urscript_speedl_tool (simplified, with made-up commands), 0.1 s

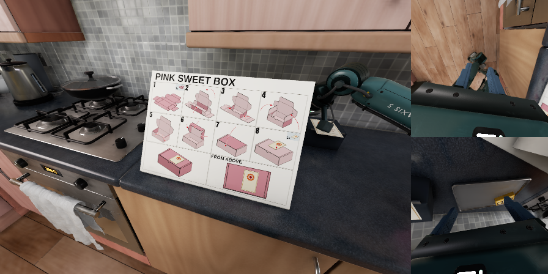R 264 252 485, -26 79 55, -94 -10 -31, 106. L -347 223 82, 0 100 0, 63 0 78, 36. Base. Camera 356, 0 55 84, 100 0 0

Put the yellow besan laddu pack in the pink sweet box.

right: speedl(in_tool([-0.126, 0.097, 0.178, -0.21, -0.20, -0.18]), a=5)
right: rq_move(9)
left: speedl(in_tool([0.000, 0.000, 0.000, 0.00, 0.00, 0.00]), a=5)
left: rq_move(172)
set_base([0.000, 0.000, 0.00])
